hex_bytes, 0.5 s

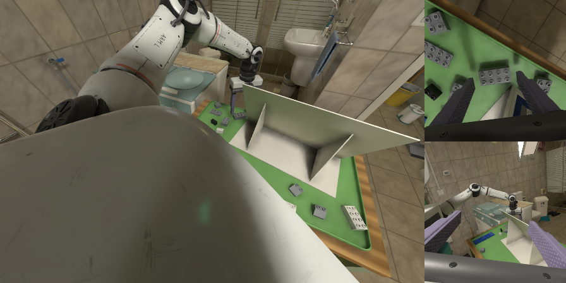R 420 51 -65, -54 7 84, 80 34 49, 128. L 144 448 579, 0 100 0, 98 0 21, 80. Base. Head 59 50. Camera 499, 0 77 64, 100 0 0

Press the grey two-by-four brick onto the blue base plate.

80080080080080080000080B7F7966800800800602800800800800800
